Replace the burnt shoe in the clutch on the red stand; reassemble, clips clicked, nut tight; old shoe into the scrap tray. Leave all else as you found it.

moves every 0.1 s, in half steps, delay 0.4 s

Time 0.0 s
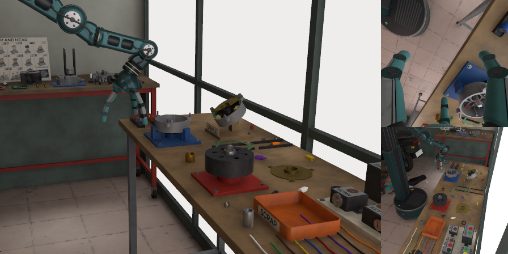C515 R453599653500600500595500532148t500416653i573542653m427542653e410516644

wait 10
Rt500506500i495497500m505497500
Rt500512500i490494500m510494500
Ri490494500m510494500
Rt500509500i491495500m509495500
Rt500506500i491495500m509495500
Rt500505500i491495500m509495500
Rt500505500i491495500m509495500
Rt500507500i491495500m509495500
Rt500508500i490495500m510495500
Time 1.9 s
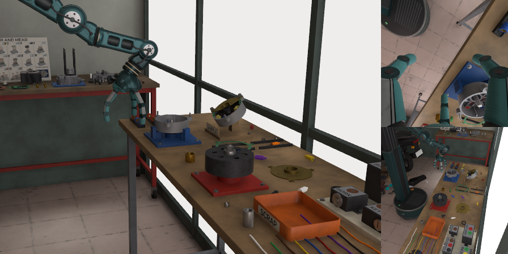C515 R453599653500600500595500532118t500431653i558533653m442533653e410516644

Rt500508500i490494500m510494500
Rt500508500i490494500m510494500
Rt500508500i490494496m510494496
Rt500508500i490494491m510494491
Rt500508500i490494487m510494487
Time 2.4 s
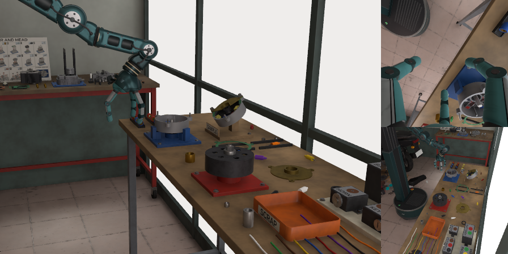C515 R453599653500600500595500532093t500440653i546526653m454526653e410516644

Rt500511496i490494487m510494487
Rt500512491i497498493m503498493
Rt500512488i497498496m503498496
Rt500512487
Rt500513495i491495494m509495494
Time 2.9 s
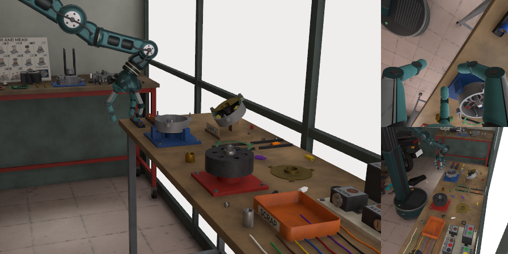C515 R453599653500600500595500532060t500453652i530517641m470517641e410516644

Rt500498501i499499499m501499499
Rt500498499
Rt500498496
Rt500507497i493496497m507496497
Rt500514494i482490489m518490489
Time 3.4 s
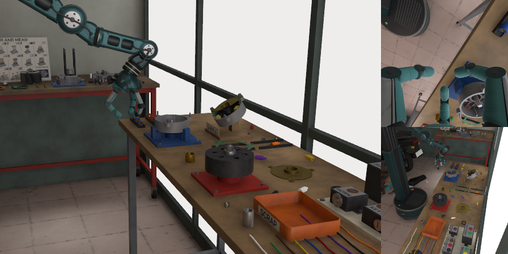C515 R453599653500600500595500532038t500471640i523513634m477513634e410516644

Rt500500499i499499500m501499500
Rt500496500i507504504m493504504
hold
hold
hold
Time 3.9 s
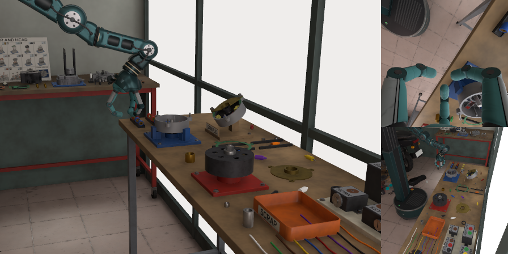C515 R453599653500600500595500532025t500475635i516509631m484509631e410516644

hold
R504500504498502498500
R510500508496506494500
R516500514494512488500
R522500518494516484500
R526500524492520480500
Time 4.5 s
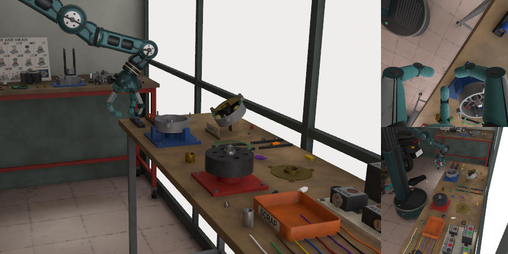C515 R453599653500600500595500532043t500469637i526515637m474515637e411516644

R530496530492524476500
R532494536492530472500
R530492540492536470500
R530488546494542470500
R526486552496546468500
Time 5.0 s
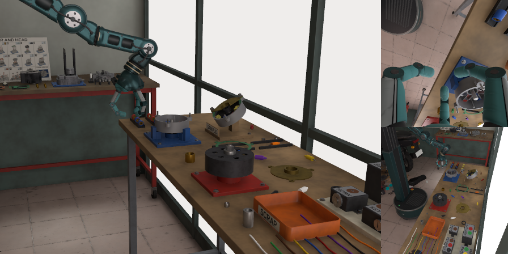C515 R459599657512599493598489519043t500470637i526515637m474515637e409517648

R520482558500550468500
R510482560504554470500
R504478566508558472500
R494480570512560476500
R484480574518562480500
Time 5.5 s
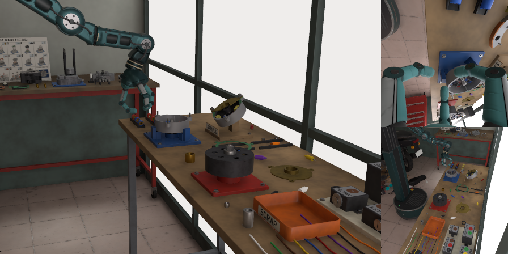C515 R467596668533592479592464486043t500470637i526515637m474515637e405520654

R472480578522562484500
R464482584524562490500
R456484586526560494500
R450482588528558498500
R444484586530554504500
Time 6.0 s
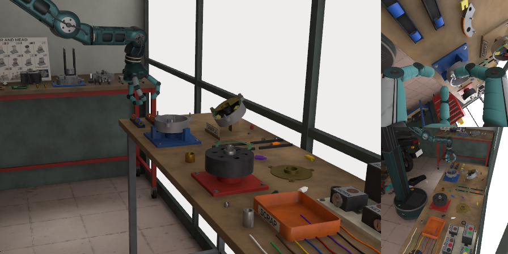C515 R465590688537587468559451436043t500470637i526515637m474515637e398523661

R442484586532550508500
R442484582532546510500
R444482578530542512500
R446482574526536514500
R450484566524532516500
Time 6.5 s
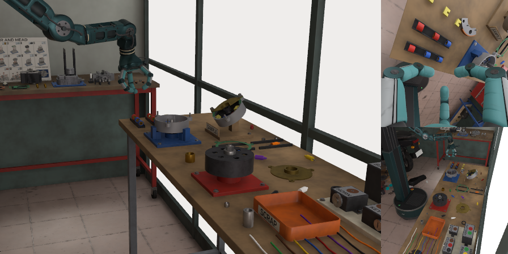C515 R454586709524593473522468408043t500470637i526515637m474515637e391526667

R456484556522526514500
R464486546518520512500
R472488534514514510500
R480490524510510508500
hold
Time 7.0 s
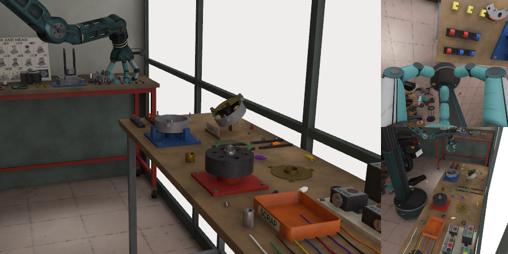C515 R440582728507599491491492401043t500470637i526515637m474515637e386527670

R496500504
R500500500
hold
hold
hold
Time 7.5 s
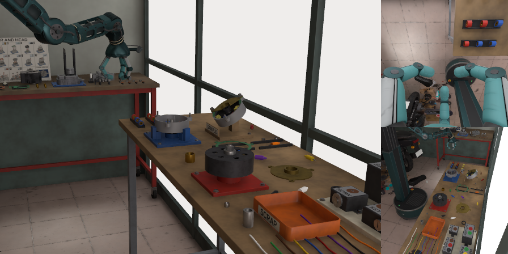C515 R434580736500600500482500402043t500470637i526515637m474515637e385528671

hold
B500500496
B500500488
B500500477
R502500498 B500500467
B500500457
R502500496 B500500448
R502500498500502500500 B500500440
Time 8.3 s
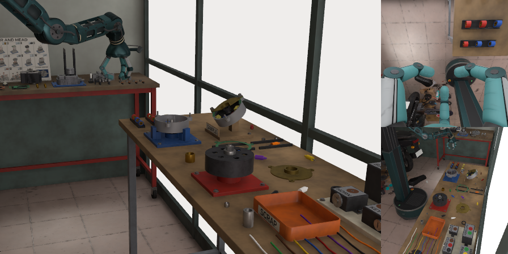C515 R436580733500600500480500402043t500470637i526515637m474515637e386528669

B500500433
R500500498 B500500427
B500500421
B500500418
B500500416
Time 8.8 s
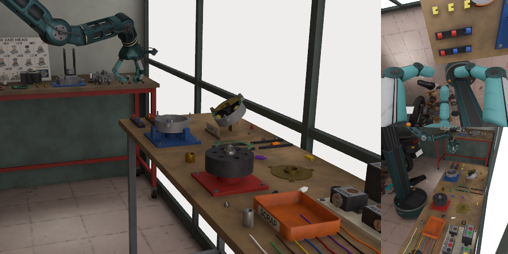C515 R454580712500600500463500407043t500470637i526515637m474515637e394528656

B500500415
B500500414
B500500415
B500500418
B500500423
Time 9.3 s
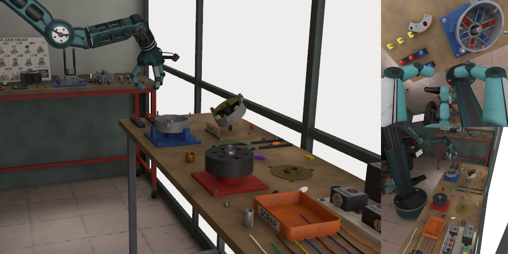C515 R476580666500600500436500423043t500470637i526515637m474515637e401528634

B500500429
B500500435
B500500442
R500500502 B500500450
B500500460
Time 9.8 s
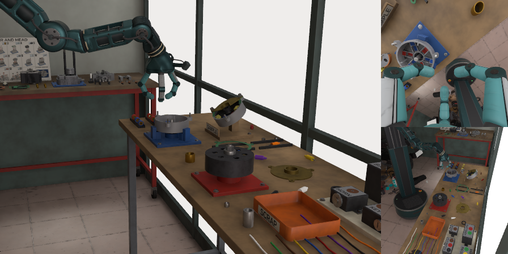C515 R482580625500600500418500443043t500470637i526515637m474515637e402528611

R500500502 B500500470
B500500481
R500500504 B500500491
B503500498
B509500499
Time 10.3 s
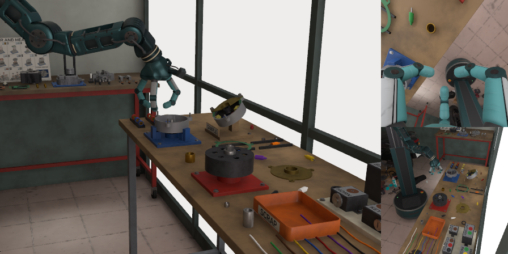C515 R480580595500600500409500458043t500470637i526515637m474515637e399528598

R502500500 B518500497
B527500495
B535500493
B542500492
B549500491
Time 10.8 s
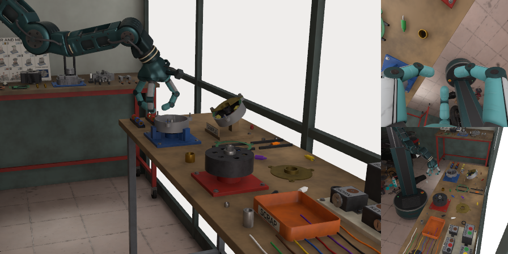C515 R481580591500600500408500461043t500470637i526515637m474515637e401528595

B555499490
B560499488
B565499488
B569499489
B573499488
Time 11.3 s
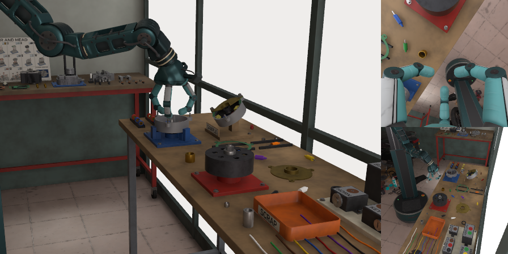C515 R497580574500600500407500463043t500470637i526515637m474515637e418528579

B575499488
B576499487
B576499486
B575499487
B573499488
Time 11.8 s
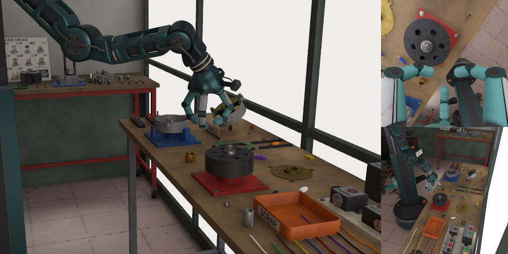C515 R522580544500600500405500468043t500470637i526515637m474515637e444528552

B571499488
B567499488
B563499489
B558499490
B552500492
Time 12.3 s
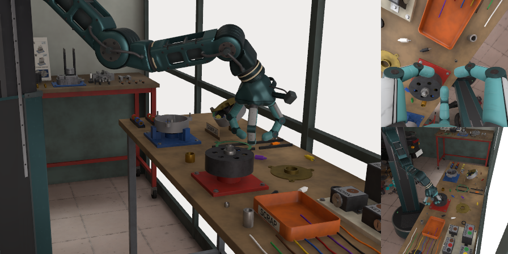C515 R550580507500600500404500472043t500470637i526515637m474515637e470528523

B545500493
B537500493
B530500493
B521500496
B513500497
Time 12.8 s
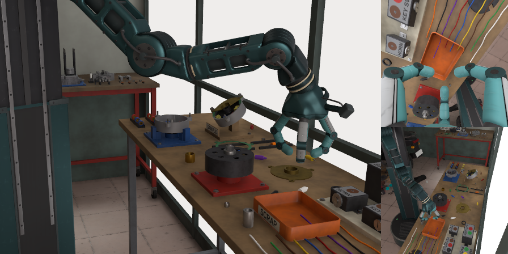C515 R567580484500600500403500475043t500470637i526515637m474515637e489528500

hold
hold
hold
hold
hold
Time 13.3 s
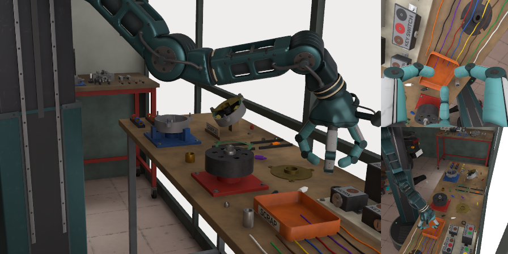C515 R575580472500600500403500477043t500470637i526515637m474515637e495528491

hold
R488502522500494500500
R474500548500488500500
R458502574500484500500
R452502586500480500500
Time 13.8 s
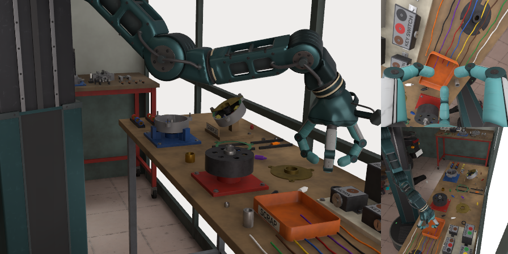C515 R574580473500600500403500477043t500470637i526515637m474515637e495528491

R448504594500478500500
R448504594502478500500
R448504594502478502500
R448504592500476502500
R450502594500476502500
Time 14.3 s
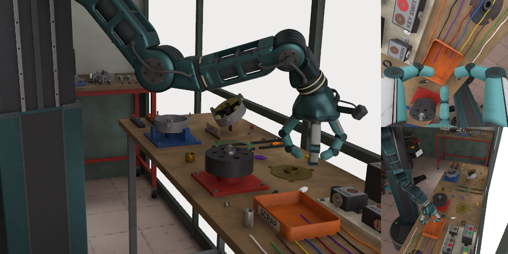C515 R566580488500600500406500465043t500470637i526515637m474515637e486538500

R448504594502478500500
R448502594502478500500
R448504592500478502500
R450502592500478502500
R450504592502478500500
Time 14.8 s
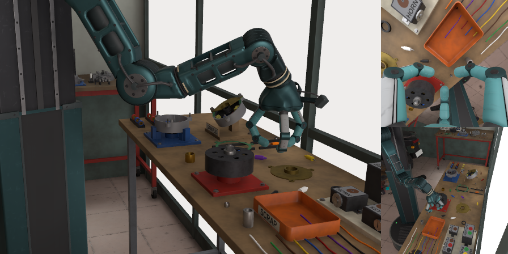C515 R553581512500600499415500447043t500470637i526515637m474515637e474546510

R450504592502478500500
R450504590500478500500
R458502574500482502500
R468502556502486502500
R484500530
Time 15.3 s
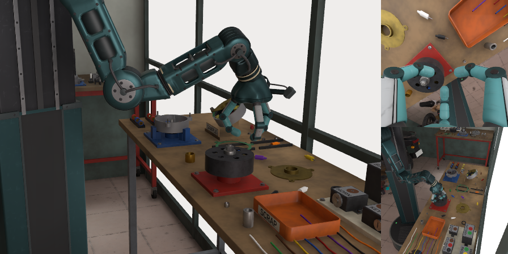C515 R540582536500600500428500431043t500470637i526515637m474515637e465549517

hold
R500500500500500500500
hold
R500500500
R502500500500498500500i497499500m503499500
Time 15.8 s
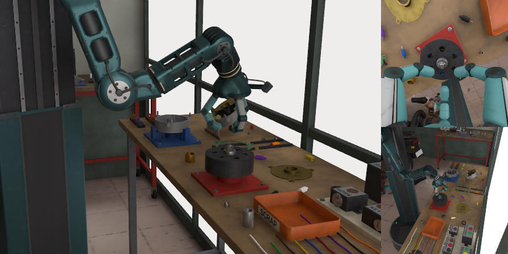C515 R532583551500600500436500423043t500470637i526515637m474515637e462550520

R502506500500488500500t500503500i496497500m504497500
R502514502502474498500
R502522504502458498500t500506500i496498500m504498500
R502528504500448500500
R504536504500446500500t500504500
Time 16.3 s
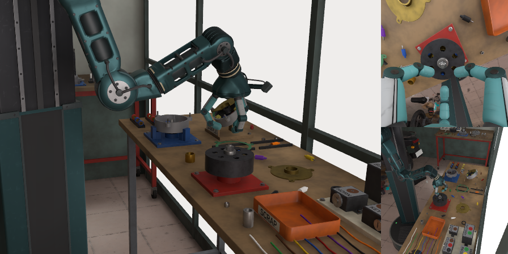C515 R532583551500600500439500421040t500470637i524514637m476514637e463550520

R502542504500452500500t500503498i494496497m506496497
R502544502500468500500t500501500i499500500m501500500
R500538502500486500500
R500522500
R498508500
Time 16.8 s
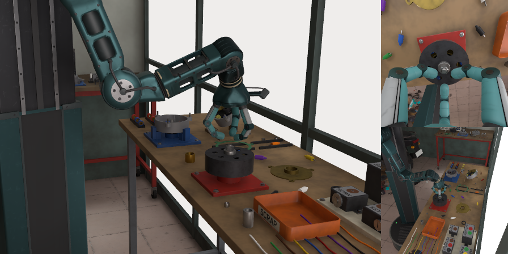C515 R533592552500600500479500402027t500477636i518511636m482511636e466549520

R500500500500500500500
R500500500
R500500500t500502500i498499500m502499500
Rt500505500i496498500m504498500
hold
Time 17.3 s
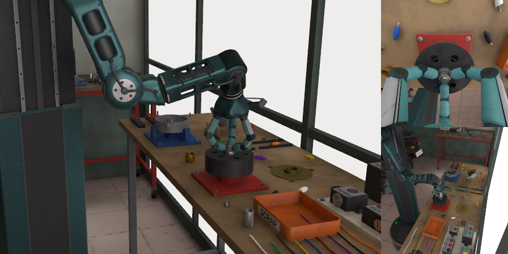C515 R533596552500600500482500402029t500477637i519511636m481511636e466549520

Rt500504500i496498500m504498500
Rt500504500i496497500m504497500
Rt500504500i496498500m504498500
Rt500504500i496497500m501500500
Rt500503497i494497496m506497496
Rt500512490i483490485m517490485
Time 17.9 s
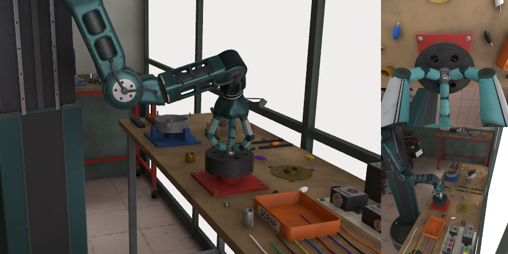C515 R533596552500600500482500402019t500482637i515509636m484509636e466549520

Rt500516487i478488479m523487479
R500498500500498500500t500515489m521488481
R500498500500492500500t500514489i479488481
R500498500500484500500
R500498500500474500500t500515489i478488480m522487480
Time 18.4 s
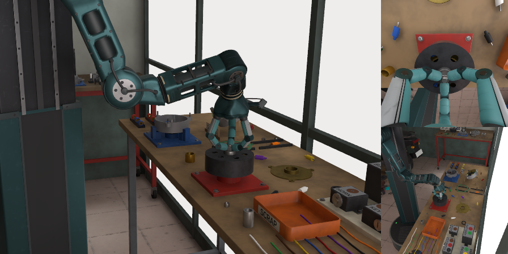C515 R533596552500600500482500402014t500485635i513508636m486508636e466549520

R500498500500464500500t500515488i478487479
R500498500500448500500
R500498500500438500500t500516487i477487478m523487478
R500498500502456500500i477487477
Ri476487477m524486477
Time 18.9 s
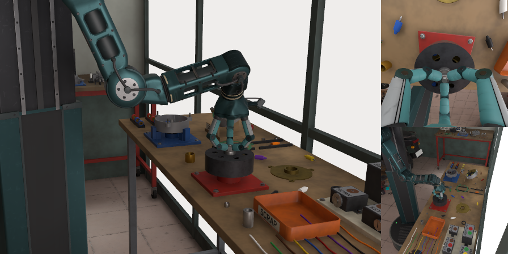C515 R533596552500600500500500400014t500485635i513508636m486508636e469548520

R500498500500498500500t500518486i475486475m525486475
Rt500518485i474486474m526485474
Rt500514489i479488481m521488481
Rt500505497i492495495m508495495
Rt500499500i500500501m500500501
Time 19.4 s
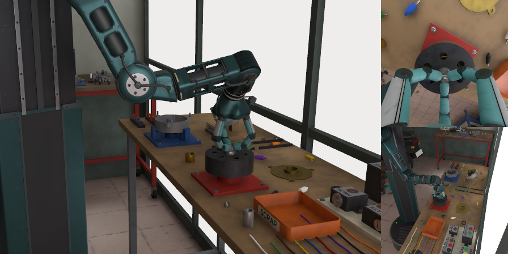C515 R533596552500600501529500404014t500485635i513508636m486508636e474546521

Rt500498500i501501500m499501500
Rt500498500i502501500m498501500
Rt500498499i502501499m498501499
Rt500494500i505503499m495503499
Rt500489501i510506500m491505500
Rt500488501i510506500m490506500
hold
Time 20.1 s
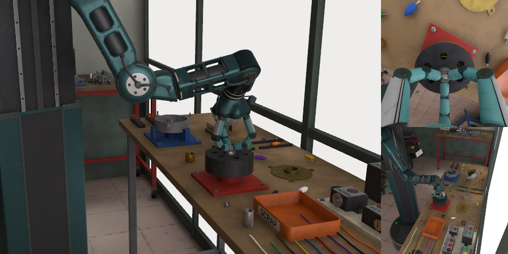C515 R533596552500600500529500404018t500483636i515509637m484509637e474546521

hold
Rt500499500
R504500500
R526500494
R544498486
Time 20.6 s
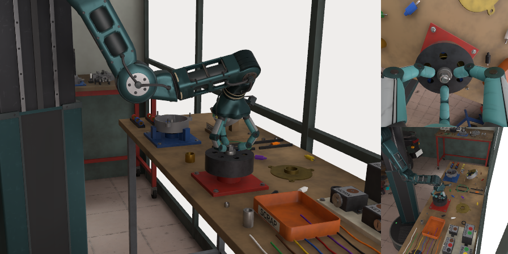C515 R533596552500600500529500404043t500470636i525515636m474515636e474546521

R522498470500502500500
R480498462
R446500476500504500500
R430500500498504502500
R440502526t500507497
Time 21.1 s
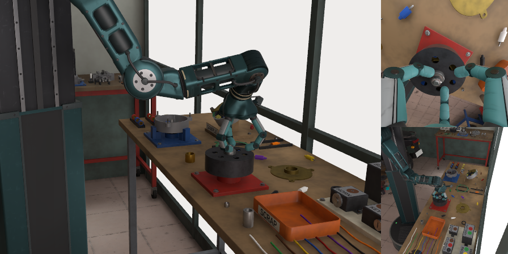C515 R538596549500600500529500404044t500470636i526515636m474515636e478543520

R468498550500502500500t500503499
R508500558500504500500t500501500
R538502560
R554504536500502502500t500499500i494496498
R558500504
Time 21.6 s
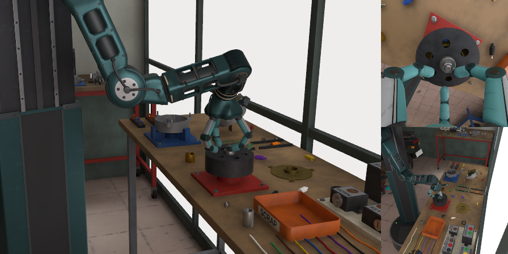C515 R526596551500600499525499403045t500470636i529517637m474515636e468548520

R544496462502504500500i499500500
R532496434502504496500
R508498430502504496500m507496498
R474502446500504500500
R446502482m501499500
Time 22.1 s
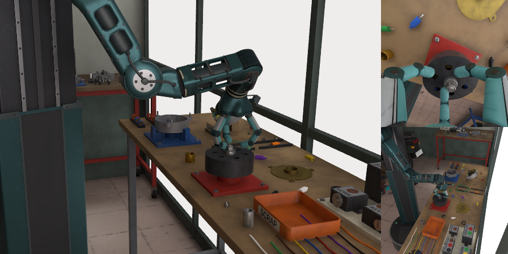C515 R537596555500600500521500402047t500470636i526515636m469518638e477544523

R428502510498502504500t500503499
R428504532498502504500t500507498
R466496548
R510500554500502500500t500501500
R544504556502502500500
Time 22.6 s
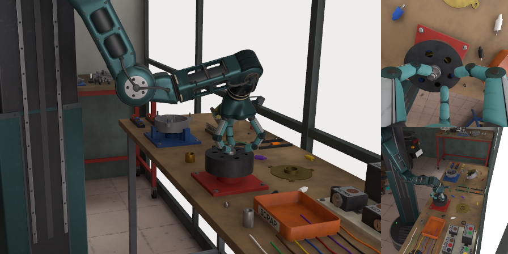C515 R531596548500600500518500402045t500467637i526515636m474515636e469548518

R560506534500502502500t500499500i493496497
R560500500i496498499
R540496460500504500500i499499500
R524494430
R502498426502502496500m507496497
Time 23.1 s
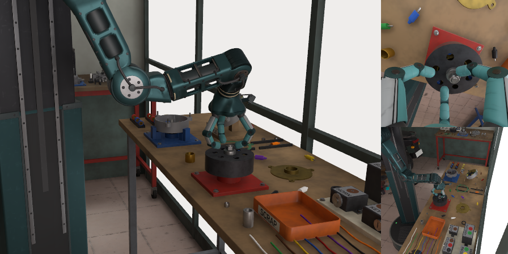C515 R534596558500600500515500401044t500470636i527516637m474515636e473546523

R472504448500502500500
R446504486498504500500m501499500
R428504514
R432504536498502504500t500506498
R470496552t500504499
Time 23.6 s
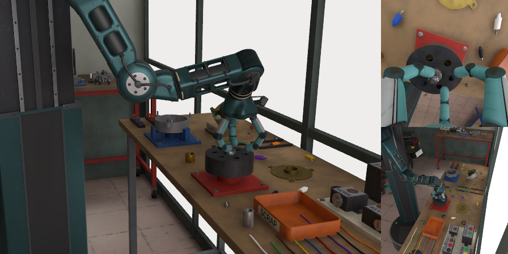C515 R537595546502600502512501401045t500467637i526515637m474515636e473546519

R516498552500504500500t500501500
R550502554
R564506534500500502500i493496498
R560502498500502500500t500499500
R538496458i499500499
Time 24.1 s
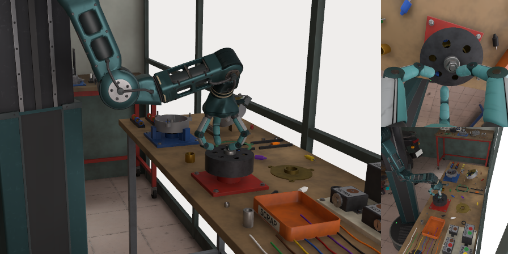C515 R527595553501600500507500400047t500471636i532518638m474515637e466549520

R518494428500504496500
R496498424502504498500m506496498
R468502448502504502500
R448504488m501499499
R430504520496502502500t500504499
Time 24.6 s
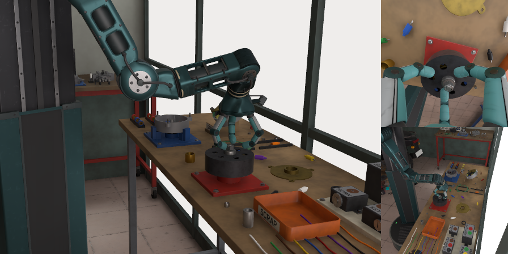C515 R537595553501600500505500400046t500470636i525515636m471517638e475545521

R436504542496502502500t500508498
R474496554500502498500
R520498550502502500500t500501499
R554502548502502500500t500499500
R568506530500502502500i493496498
